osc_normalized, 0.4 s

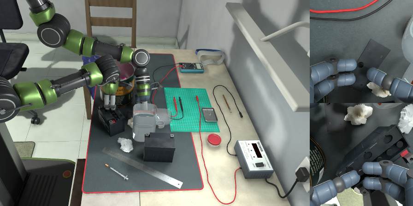R 430 100 93, 0 -6 -100, -3 -100 6, 3, tips 0 -11 129, 12 10 130, -12 9 130. L 555 149 32, 0 0 -100, 26 -97 0, 14, tips 0 16 129, 12 -15 131, -12 -15 131. Base. Camera 555 -709 862, 5 74 -67, 100 0 7

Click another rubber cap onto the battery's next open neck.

[0.000, -0.005, -0.030, -0.018, 0.007, 0.005, 0.99, 0.000, 0.000, 0.000, 0.000, 0.000, 0.000, 0.000, 0.000, 0.000, -0.004, 0.008, -0.089, 0.000, 0.000, 0.000, 0.77, 0.000, 0.000, 0.000, 0.000, 0.000, 0.000, 0.000, 0.000, 0.000, 0.000, 0.000, 0.000]
